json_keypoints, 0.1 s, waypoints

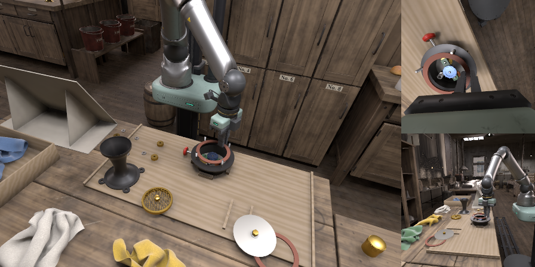R 392 343 83, 0 0 -100, -93 36 0, 10. Camera 1011 462 610, -74 -24 -62, -36 93 6
{"arm": {"points": [392.1, 342.7, 203.1, 405.9, 337.7, 83.1, 378.3, 348.2, 83.1]}}

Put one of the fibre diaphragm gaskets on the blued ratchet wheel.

{"arm": {"points": [391.9, 342.6, 195.2, 401.4, 339.4, 75.2, 382.7, 346.5, 75.2]}}
